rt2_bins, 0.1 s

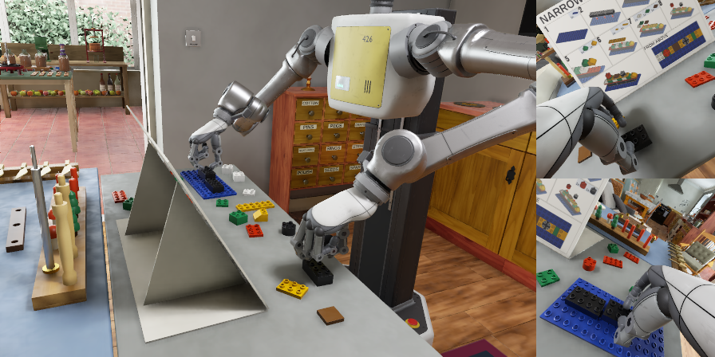R 534 -158 45, 2 15 -99, 99 -10 0, 6, tips 17 35 122, 18 65 124, 7 48 69, -11 46 60. L 550 380 40, -3 -15 -99, -98 20 0, 15, tips 16 -28 122, 18 -73 124, 7 -47 80, -11 -44 71. Base. Camera 985 863 414, -52 -79 -33, -85 53 5

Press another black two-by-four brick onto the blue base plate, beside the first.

0 128 128 126 128 128 128 255 128 128 128 128 128 128 128 128 128 128 128 128 128 128 128 128 128 128 218 128 128 128 128 128 128 128 128 128 128 128 128 128 128 128
